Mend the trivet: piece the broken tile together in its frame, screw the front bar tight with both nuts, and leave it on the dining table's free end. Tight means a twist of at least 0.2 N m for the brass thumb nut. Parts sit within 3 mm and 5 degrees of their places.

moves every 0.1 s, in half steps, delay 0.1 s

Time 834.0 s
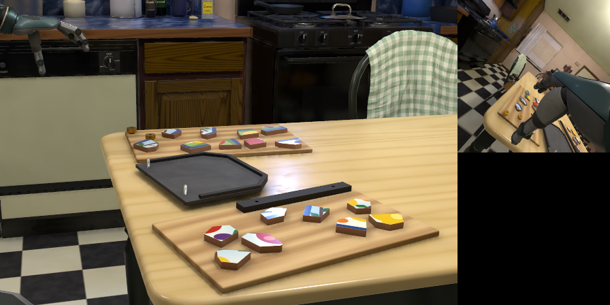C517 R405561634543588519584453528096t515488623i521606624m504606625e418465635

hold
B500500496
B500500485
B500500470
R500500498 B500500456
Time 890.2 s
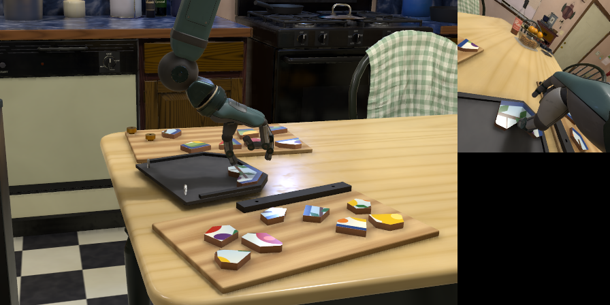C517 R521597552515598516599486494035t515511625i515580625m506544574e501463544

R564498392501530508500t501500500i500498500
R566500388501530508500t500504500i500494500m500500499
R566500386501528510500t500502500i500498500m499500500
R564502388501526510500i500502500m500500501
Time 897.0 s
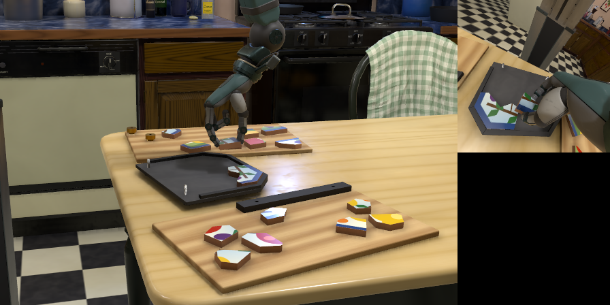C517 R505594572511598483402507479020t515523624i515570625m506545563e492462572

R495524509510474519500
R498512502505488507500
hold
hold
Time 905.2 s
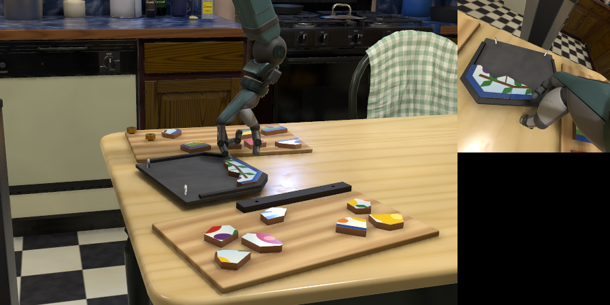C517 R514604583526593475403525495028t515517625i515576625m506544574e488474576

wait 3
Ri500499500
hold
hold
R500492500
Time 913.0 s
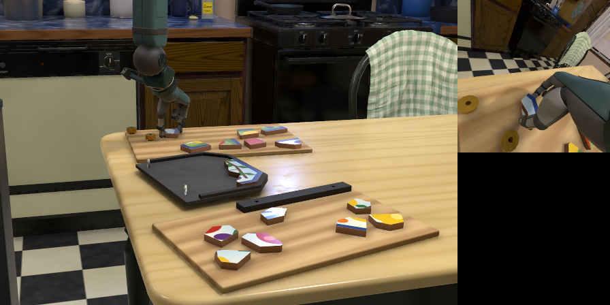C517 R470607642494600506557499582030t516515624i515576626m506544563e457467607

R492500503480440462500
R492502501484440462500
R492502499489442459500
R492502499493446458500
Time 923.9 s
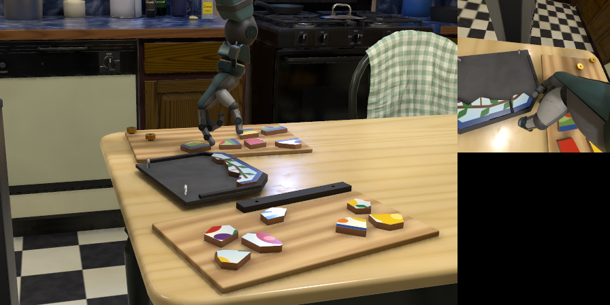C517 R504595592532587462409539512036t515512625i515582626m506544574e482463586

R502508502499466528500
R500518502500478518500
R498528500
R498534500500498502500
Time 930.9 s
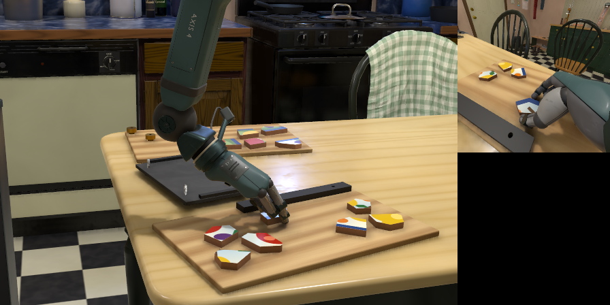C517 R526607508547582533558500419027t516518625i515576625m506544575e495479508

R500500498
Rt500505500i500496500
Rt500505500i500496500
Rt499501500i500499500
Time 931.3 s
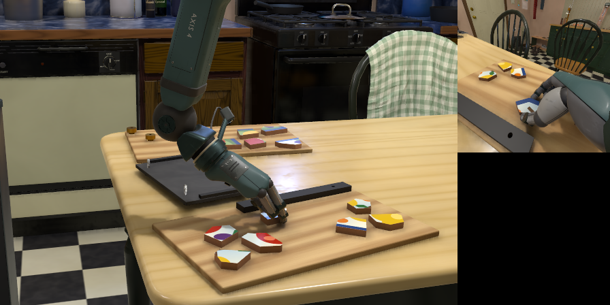C517 R526607508547582533558500418021t516522625i515572625m506544575e495479508

Rt500506498i501495499m500500498
Rt500510497i501490498m500500497
Rt500507498i501493498m500500497
Rt500505499i500495499m500500497
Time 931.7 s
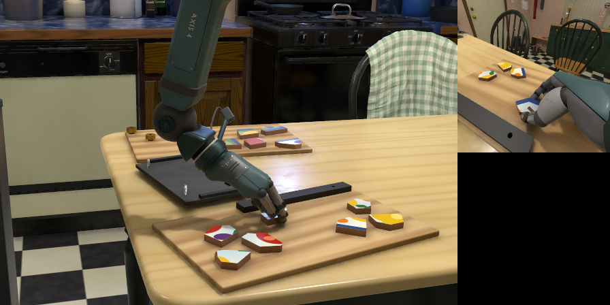C517 R526607508547582533558500418019t516523624i515571625m506544572e495479508

Rm500500497
Rm500500497
Rm500500497
hold
R500500500496496504500m500500497
R502498502493490509500
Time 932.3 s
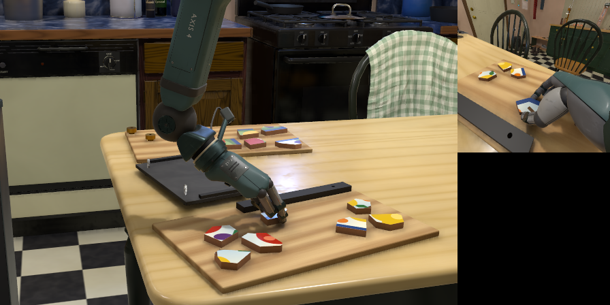C517 R526607508547582533558500419019t516523624i515571625m506544567e496479508

R504498502484478520500
R508496501473464529500
R508496503467454532500
R507498505465448530500i501494499
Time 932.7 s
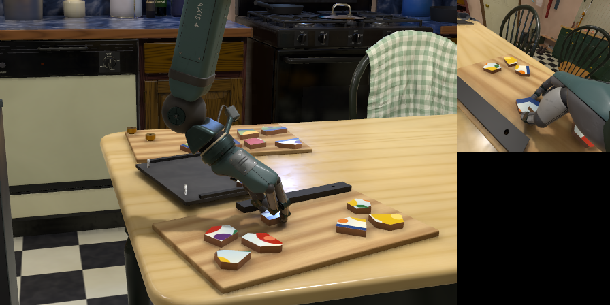C517 R526607508527593527573499432019t516523624i515571625m506544565e497471509

R507498507463444526500i501495499
R505498507462442520500
R503500508462440516500
R503500508459440513500
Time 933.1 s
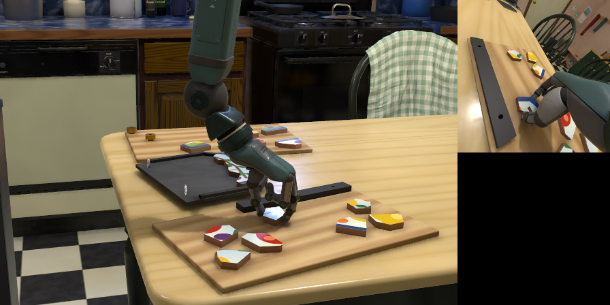C517 R526607508502600505594499467019t516524624i515571625m506544565e498467511

R501500510458440507500
R499502510458442501500
R497502508457446497500
R497502506461452494500
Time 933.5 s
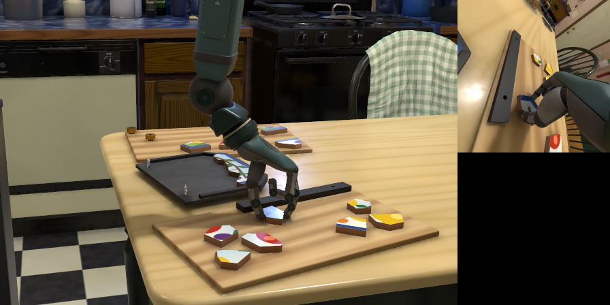C517 R526607509503597475599500510019t516524624i515571625m506544565e499468515

R496500504473468495500
R498494504485482496500
R498474502494492499500
R496456504498496500500
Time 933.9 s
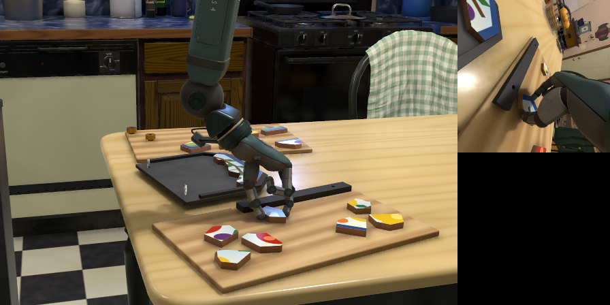C517 R526606509513591460595500531019t516524624i515570625m506544565e499467516

R488448519498494498500
R478452539496488498500
R463470563494480499500t500506499i501494499
R447488586494472497500t500507499i501492499m500501499
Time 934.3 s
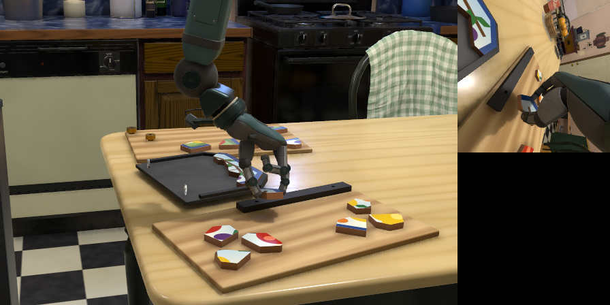C517 R523596515517590459593500538019t516524624i515570625m506544565e501459522

R437498602494466497500t500508498i501491498m500501498
R434502610494460497500t500510498i501490498
R432502612493458495500t500511498i501489498
R430502615495456494500t501512498
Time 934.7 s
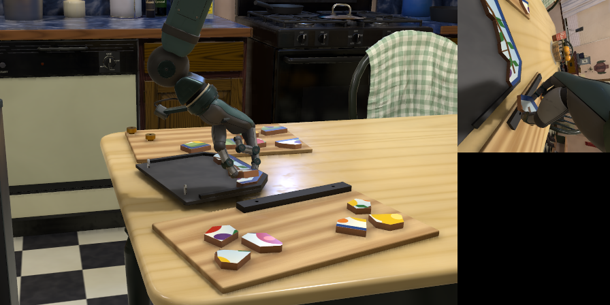C517 R510595536530587460579500561018t515524624i516570625m506545563e501464541

R430502615495454494500t501513497i501488497
R430502615495452494500
R430504613497450494500m500500499
R432506608497450492500
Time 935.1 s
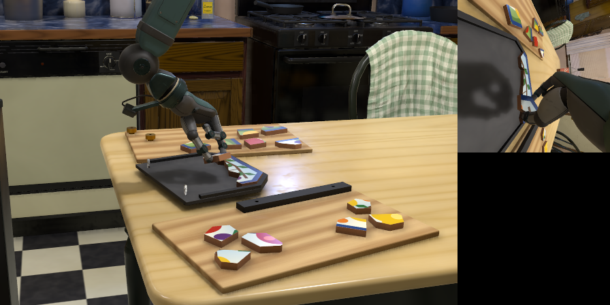C517 R496595560546584470554501584018t515525624i515570625m506545563e494470567

R440510595497456492500
R451512580499462494500
R468512554500474496500
R481508530500486498500
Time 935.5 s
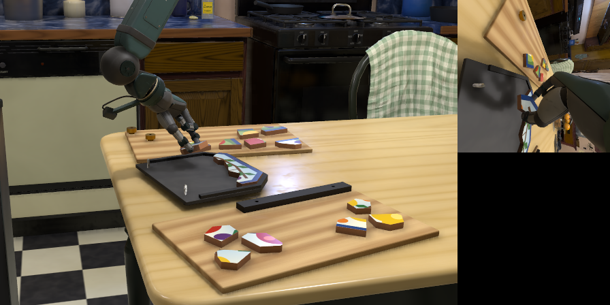C517 R485597579557580484526500596018t515525624i515570625m506545562e483474584

R491504513500494498500t501510498i502489498
R497502506t501506499i501493499
Rt501504499i501495499m500500501
R500500502500500500500m500500502
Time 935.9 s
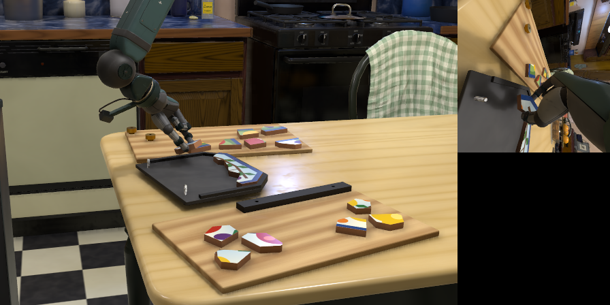C517 R484598581559580487522500598018t516524624i515570625m506545562e482475585

Rt500505499
hold
hold
R502502500
R504506500
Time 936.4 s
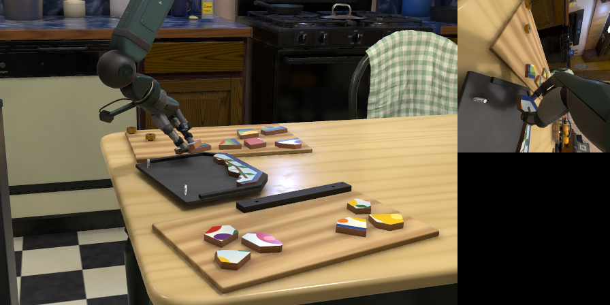C517 R484598582559580487522500598019t516523624i516570625m506545564e482475585

R506514499500502500500
R506520499
R502526500
R500528500
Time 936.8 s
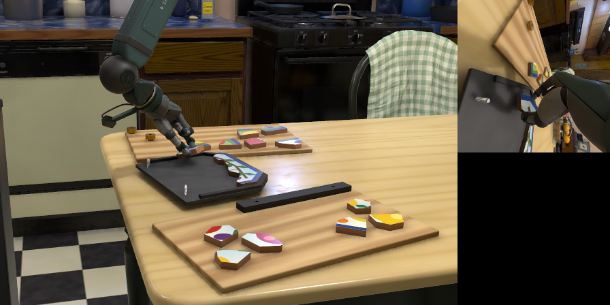C517 R485602581559580486523500597019t516523624i516570625m506545564e482478584

R500522500
R500516500
R498508500499496494500
R496504498499492488500t500504499i500496499m500500501
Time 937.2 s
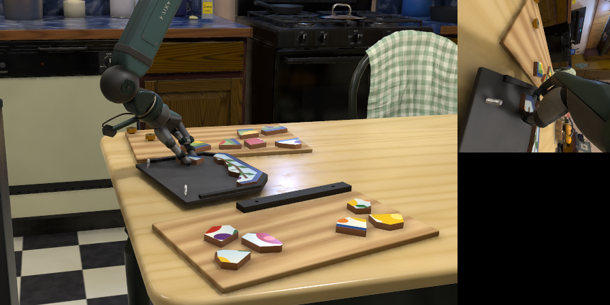C517 R485606582560579487522500598019t515524624i516570625m506545564e481482584

R498502498496490486500t500501500i500499500m500500501
R498502500497492488500t500499500i500501500m500500499
R498502500499496492500t500497500i500503500m500500499
Rt500496500i500504500
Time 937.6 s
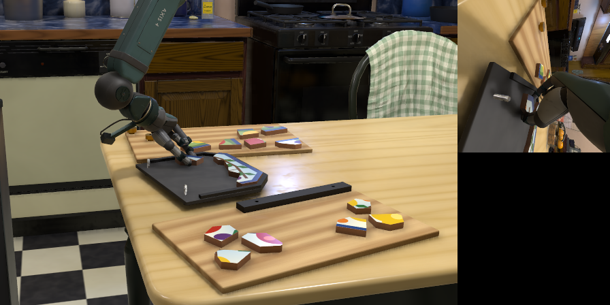C517 R485606581567573489516500599021t515522624i515572625m506545564e479486584

hold
R500498500t500497500i500502500m500499504
R500494500m500500506
R500490500i500501500m500500506
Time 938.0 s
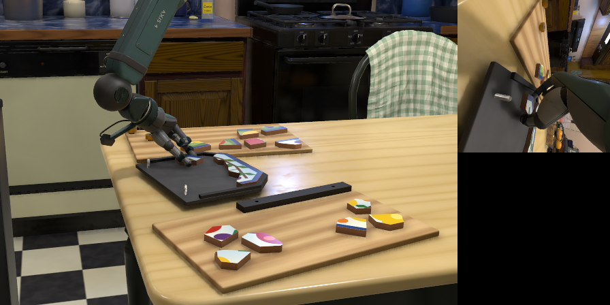C517 R485606581567573489516500599026t515518624i515575625m506544568e480486584

R500484500500502502500i500501500m500500505
R502480500502504504500m500499504
R502482498510516515500
R504488496519528526500m500500502
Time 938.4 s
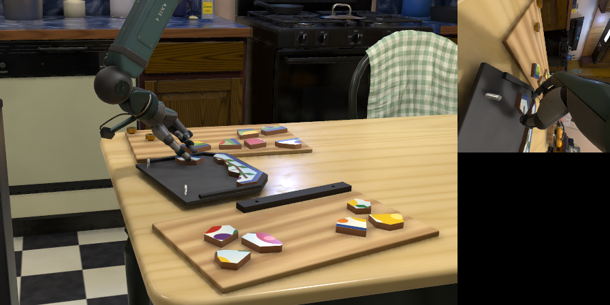C517 R485602581563577488521497598027t515518624i515576625m506543573e481481584

R503492492528540533500
R503492490534548536500
R503492488540554534500
R502492486544554529500
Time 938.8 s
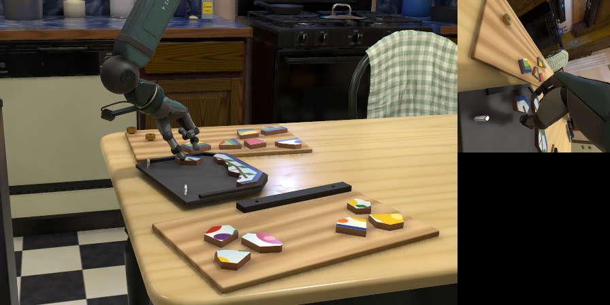C517 R484601580538592492554485582027t515518624i515576625m506544574e485476581

R500494486541548522500
R499498488534538514500
R499506494523522507500
R502514498510510503500
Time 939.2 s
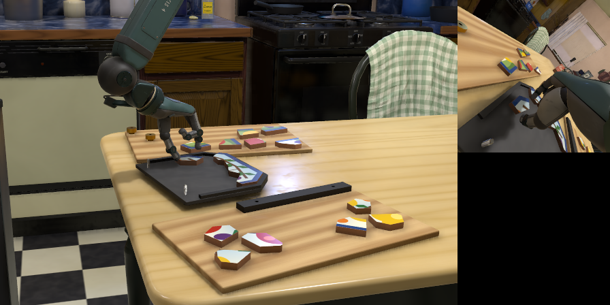C517 R484601578526596507577475559027t515518624i515576625m506544574e487479577

R502516498
R500514498
R500508500
hold
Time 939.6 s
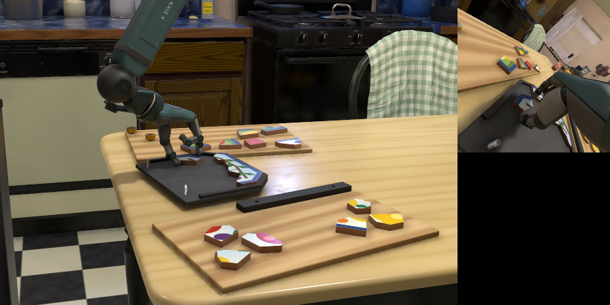C517 R484604578526596508578475558027t515518624i515576625m506544574e486482576

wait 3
R500500502
R502500504
R502500504
R503500506
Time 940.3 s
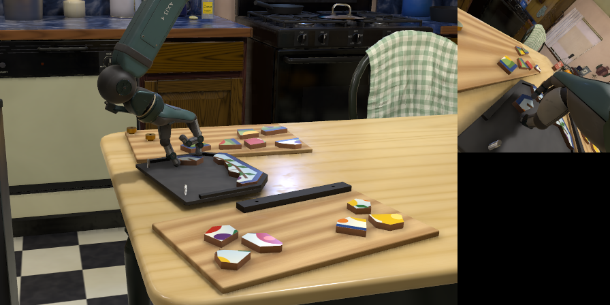C517 R484604578526596508577475558027t515518624i515576625m506544574e486482576

R507500509500498500500
R512500513
R516500516500498500500
R518500518
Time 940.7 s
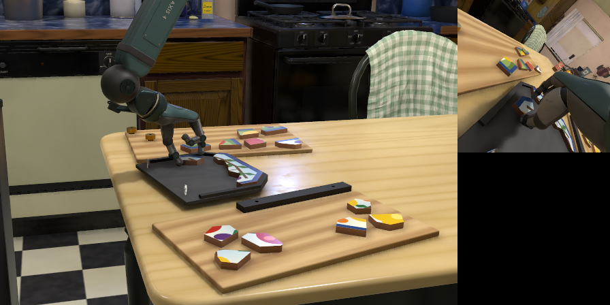C517 R486604580525596508577475559027t515518624i515576625m506544574e486480577

R518500518500498500500
R518498518
R518500520500498500500
R518500518
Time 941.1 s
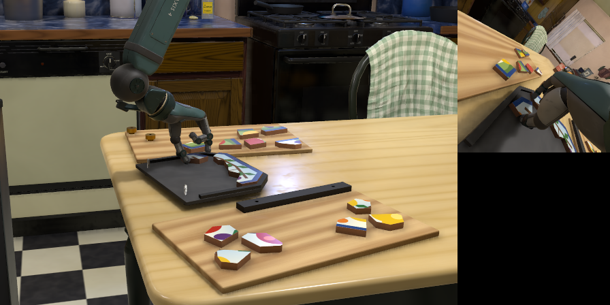C517 R490604584525596509576475560027t515518624i515576625m506544574e486478579

R516500514
R511500511
hold
hold
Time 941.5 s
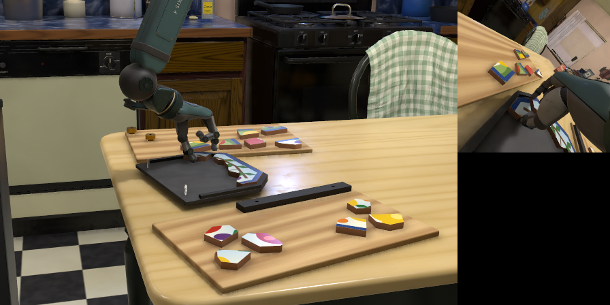C517 R493604587525596509576475560028t514517624i515576625m506544574e486477579

R500500500500500500500
hold
Rt502501501
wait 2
R500496500t503501500
R500490500
R498486500t503502500
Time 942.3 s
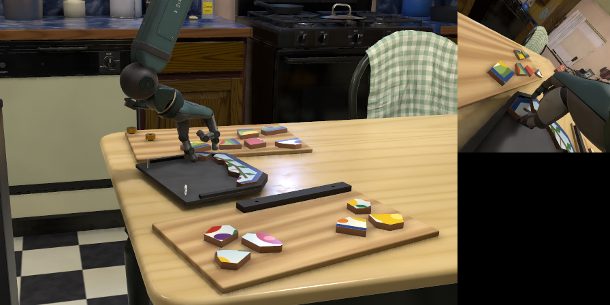C517 R493603587525596509576475560028t514517625i515576625m506544574e486476579

R492484499502502502500
R480488500509504505500
R470496501511506507500
R476506501509504507500
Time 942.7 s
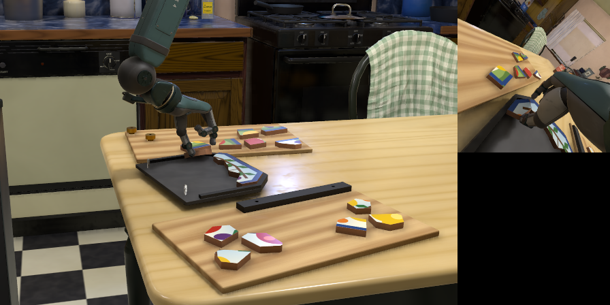C517 R490600588523597512577474558027t515518625i515576625m506544574e485475581

R488514501t501500499
R496516500t499499499
R500514498
R500508500
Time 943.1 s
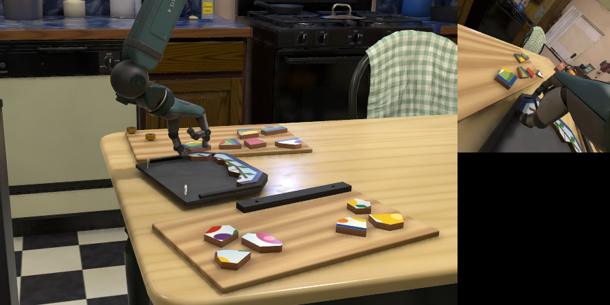C517 R487603588521597515579475556027t516518624i515576625m506544574e484478581

R500504500
hold
hold
hold
R504500500500502500500
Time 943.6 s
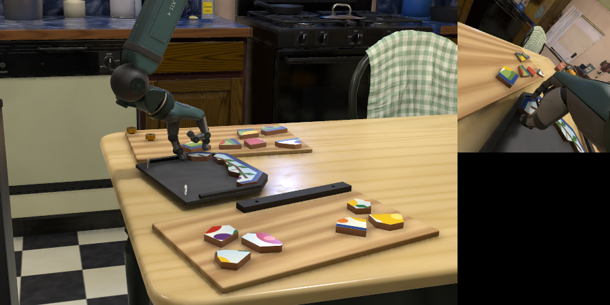C517 R487604588521597514579475556027t516517624i515576625m506544574e484479581

R506500501
R508500501
R508500503
R511500505
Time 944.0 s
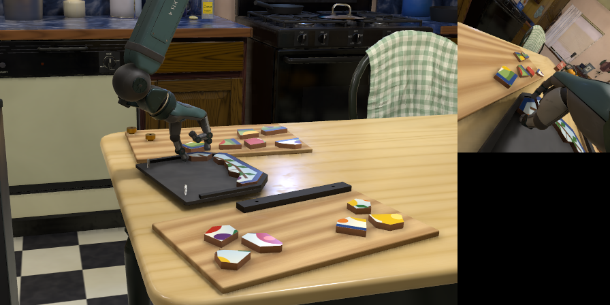C517 R489604588521597514579475556028t516517624i515576625m506544574e484478581

R513500507t499500500
R513500509t499500501
R511500507
R506500503
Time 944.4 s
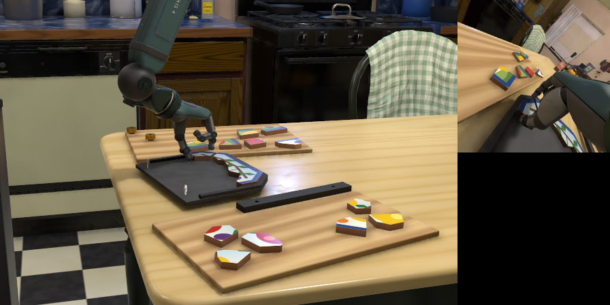C517 R491604590521597514579475556028t515516625i515576625m506544574e485477581

hold
Rt499501500
hold
Rt500502500
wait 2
R502494500t500501499
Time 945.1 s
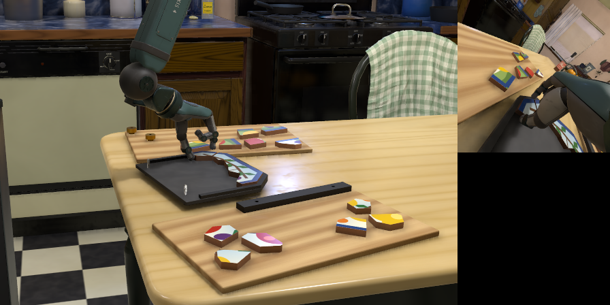C517 R491604590521597514579475555027t515518625i515576625m506544574e485477581

R502484500502502500500
R502472496502504502500t500500499
R501464488502506504500t500493500i500506500
R504474467505516506500
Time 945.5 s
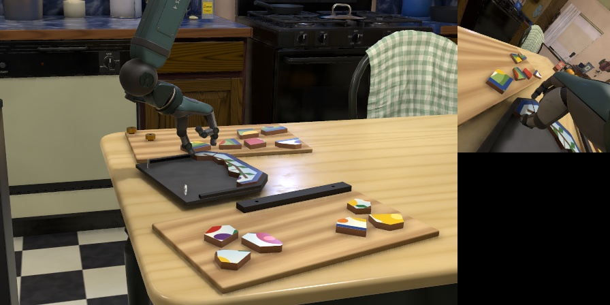C517 R492599589520597515581475554027t515518624i515576625m506544574e486472580

R508488443509528509500
R510496412512540513500
R514498390513550513500
R514500378515556510500
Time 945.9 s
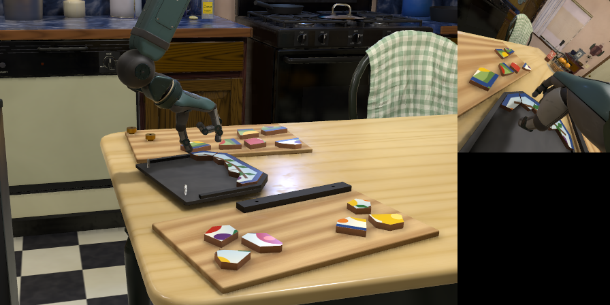C517 R493597575517597517592478532036t515512624i515582625m506544574e494472566

R516502371517560508500
R515502369517562506500
R513502368517564506500
R513502368516564502500
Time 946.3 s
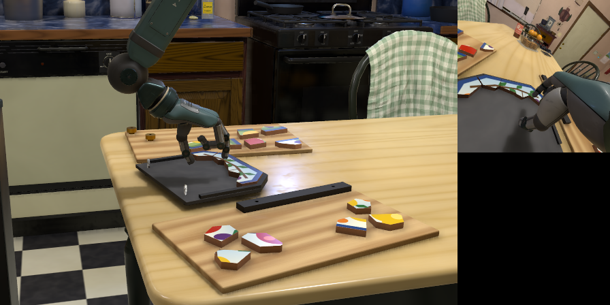C517 R496597549519596522598483486036t515512624i515582625m506544574e500474539

R513502368516562500500
R511500368516562498500
R511500368518560496500
R511502368515558494500
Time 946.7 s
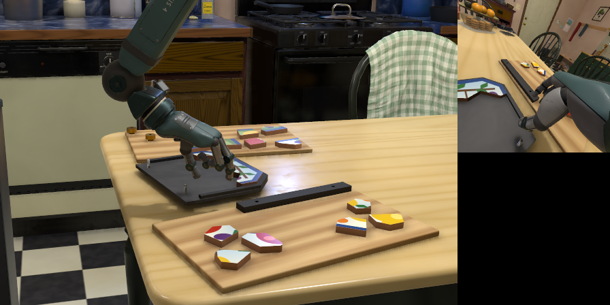C517 R499597522530592524581489442036t515512624i515582625m506544574e498474512

R511502366515556492500
R509502368515554490500
R509502368513550488500
R509502370513548487500
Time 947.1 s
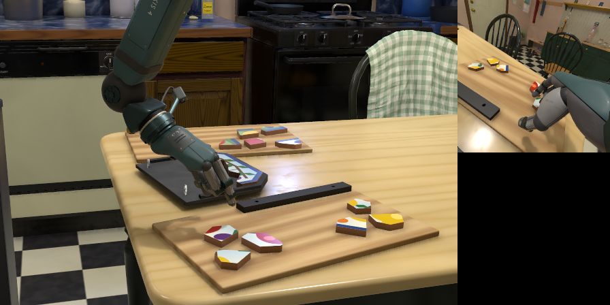C517 R503597495544587520551494414036t515512624i515582625m506544574e489472490

R510504374513544487500
R508508390511538487500
R504512411509532487500
R501510441505522489500
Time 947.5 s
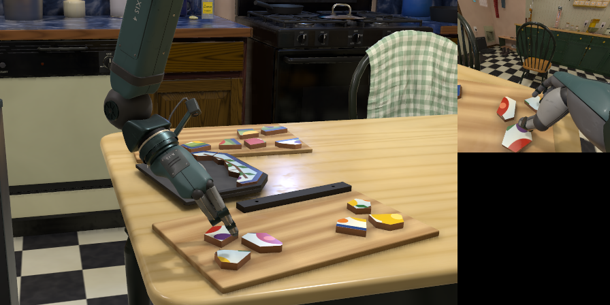C517 R505598471558581512523499403036t515512624i515582625m506544574e481473478

R498508466503512492500
R498504484502506496500
hold
hold
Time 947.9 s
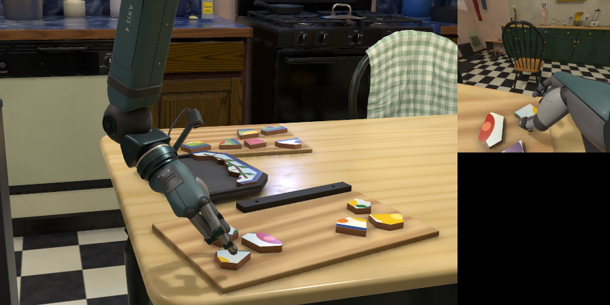C517 R506600465563577509514500401036t515512624i515582625m506544574e479474477

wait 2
R500504500
R500508500500498502500
R500516500
R500524500498498502500
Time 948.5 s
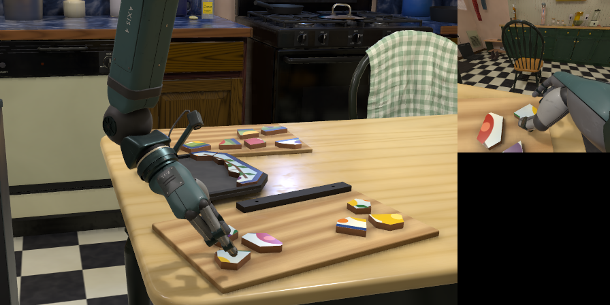C517 R506601465562578509515500401036t515512624i515582625m506544574e479476477

R500528500
R500528500t500502500i500499500
R500520500i500498500
R498510500
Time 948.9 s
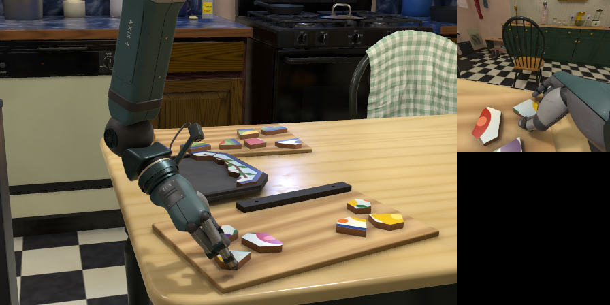C517 R506607465561578509515500401035t515513624i515581625m506544574e478481478

hold
R500502500
Rt500505500i500495500
R500500500
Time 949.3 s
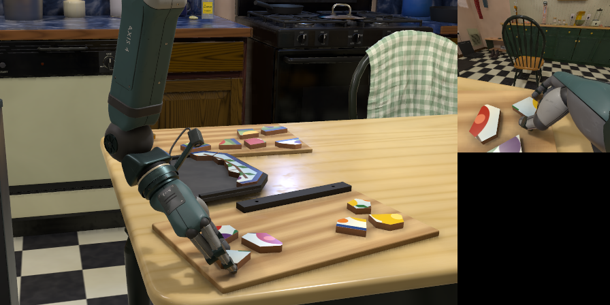C517 R506608465561578509515500401032t515514624i515579625m506544574e478481478

Ri500495500
Rt500504500i500495500
hold
Rt500501500i500499500
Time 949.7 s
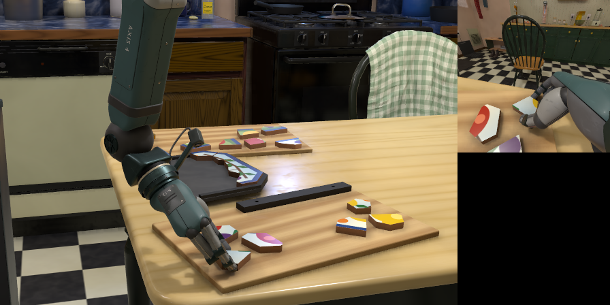C517 R506607465561578509515500401026t515518624i515574625m506544574e478481478

Rt500506499i501494499m500500498
Rt500511498i501489498m500500497
Rt500512498i501488498m500500497
Rt501513498i501487498m500500497
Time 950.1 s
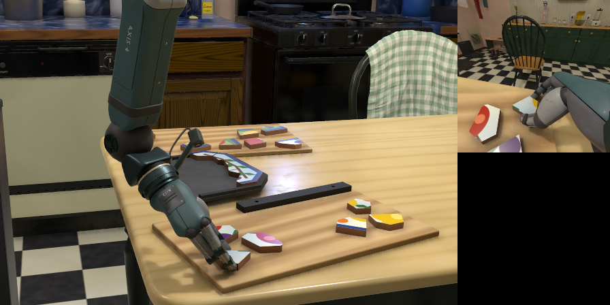C517 R506607465561578509515500401024t515520624i515573625m506544572e478481478

Rt501513498m500500497
Rm500500497
Rm500500497
R500500500500500502500t501507499i501493499m500500497
R500500500501496506500t501506499i501494499m500500497
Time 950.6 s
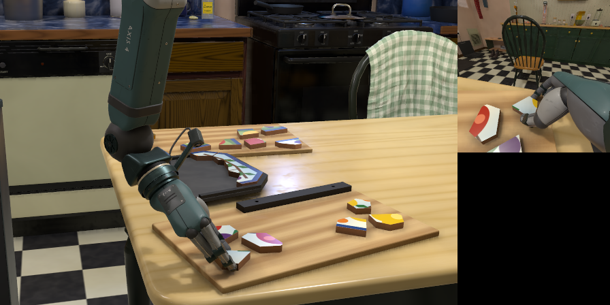C517 R506607465561579510515500401024t515520624i515572626m506544567e478481478

R502498500497492512500
R506496499493480525500t500506499
R508496499490468537500i500494499
R508496499490466537500
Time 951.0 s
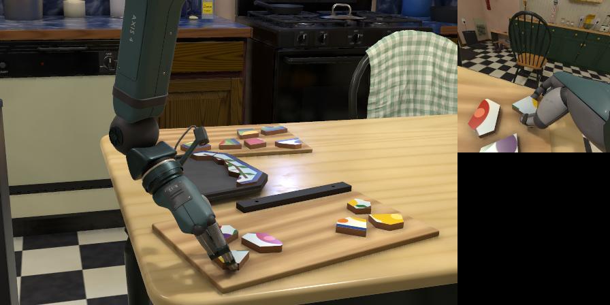C517 R506607464545588513529499404024t515519624i515573626m507544565e479475477

R506496499491470529500
R504490502494480517500
R502478502497490508500
R502456504497490508500
